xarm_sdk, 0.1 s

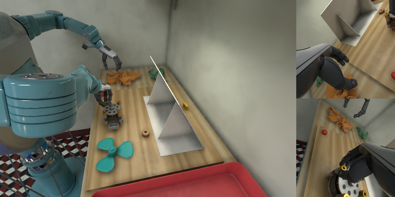R 388 34 111, -1 0 -100, 55 84 -1, 10, tips 16 34 124, 24 59 125, 7 59 125. L 429 310 167, 0 0 -100, -92 39 0, 53, tips 15 -13 124, 24 -80 125, 6 -81 125. Base. Camera 482 -544 547, 16 79 -60, 98 -20 1
right.set_servo_cartesian([387.5, 33.7, 111.1, -179.6, -0.2, 146.7])
right.set_gripper_position(87)
right.move_thumb(15.8, 34.0, 123.6)
right.move_index(24.2, 58.8, 125.4)
right.move_middle(6.5, 58.9, 125.0)
left.set_servo_cartesian([429.0, 310.3, 167.1, -179.9, -0.2, -112.9])
left.set_gripper_position(469)
left.move_thumb(15.1, -12.7, 124.0)
left.move_index(24.2, -80.4, 125.1)
left.move_middle(6.3, -81.0, 125.0)
base.move(0.0, 0.0, 0.0)

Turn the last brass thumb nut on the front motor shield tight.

right.set_servo_cartesian([389.1, 33.9, 111.3, -179.8, 0.1, 120.2])
right.set_gripper_position(0)
right.move_thumb(17.9, 45.0, 120.5)
right.move_index(22.7, 52.6, 123.3)
right.move_middle(6.1, 52.7, 122.4)
left.set_servo_cartesian([429.5, 310.6, 166.7, -179.9, -0.2, -112.9])
left.set_gripper_position(468)
left.move_thumb(15.2, -12.5, 123.9)
left.move_index(24.2, -80.6, 125.1)
left.move_middle(6.3, -80.4, 125.0)
base.move(0.0, -0.1, 0.0)
